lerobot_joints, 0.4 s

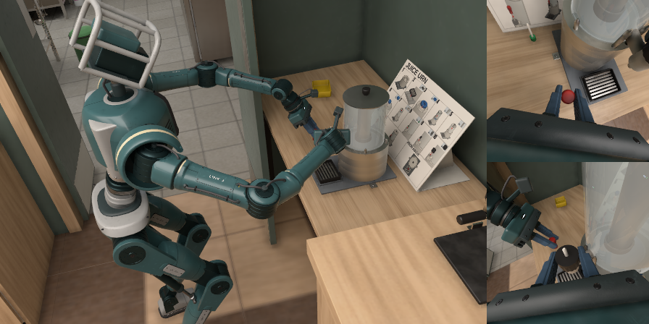R joints 69 41 -68 71 -64 46 -52, 645 -139 180, 41 76 -50, 88 -47 0, 38. L joints 80 11 -87 61 73 -53 14, 651 -22 110, 43 -35 -83, -63 -77 0, 22. Torso joints 347. Base. Camera 23 -1208 1080, 21 75 -63, 93 -36 -12
{"right_j1.pos": 68.8, "right_j2.pos": 40.6, "right_j3.pos": -67.9, "right_j4.pos": 70.8, "right_j5.pos": -64.1, "right_j6.pos": 46.2, "right_j7.pos": -52.4, "right_grip.pos": 35, "left_j1.pos": 79.5, "left_j2.pos": 10.9, "left_j3.pos": -86.8, "left_j4.pos": 60.9, "left_j5.pos": 72.6, "left_j6.pos": -52.9, "left_j7.pos": 13.7, "left_grip.pos": 20, "t1.pos": 347.0, "forward.pos": 0.0, "left.pos": 0.0, "turn_left.pos": 0.0}

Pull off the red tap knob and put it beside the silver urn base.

{"right_j1.pos": 68.8, "right_j2.pos": 40.6, "right_j3.pos": -67.9, "right_j4.pos": 70.8, "right_j5.pos": -64.1, "right_j6.pos": 46.2, "right_j7.pos": -52.2, "right_grip.pos": 26, "left_j1.pos": 73.8, "left_j2.pos": 11.3, "left_j3.pos": -89.3, "left_j4.pos": 57.5, "left_j5.pos": 71.2, "left_j6.pos": -46.0, "left_j7.pos": 11.2, "left_grip.pos": 0, "t1.pos": 346.7, "forward.pos": 0.2, "left.pos": -0.1, "turn_left.pos": 0.0}
